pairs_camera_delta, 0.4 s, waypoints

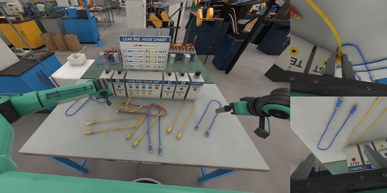R 411 73 509, 4 25 97, -100 -5 6, 110. L -291 6 792, -19 29 94, -92 28 -28, 14. Base. Camera 1461, 0 -70 -71

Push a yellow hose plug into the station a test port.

R: position x=+0 y=+0 z=+0 | L: position x=-9 y=-15 z=+25 rotation rx=+0.3 ry=+17.8 rz=+17.8 grip=-14 | base forward=+0 left=+0 turn_left=+0.0
